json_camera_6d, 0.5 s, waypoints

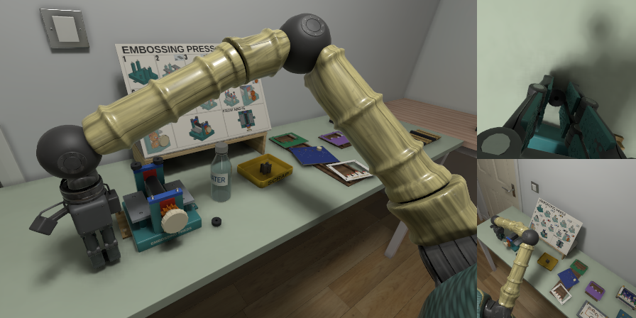R -279 189 504, -5 87 49, -60 -42 68, 21. Base. Camera 458, 5 -87 -49
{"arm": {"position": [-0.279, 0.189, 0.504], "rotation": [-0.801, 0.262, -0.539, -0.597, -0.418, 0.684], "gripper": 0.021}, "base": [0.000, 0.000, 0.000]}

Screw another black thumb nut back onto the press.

{"arm": {"position": [-0.273, 0.107, 0.458], "rotation": [-0.060, 0.486, -0.872, -0.997, -0.071, 0.029], "gripper": 0.013}, "base": [0.000, 0.000, 0.000]}
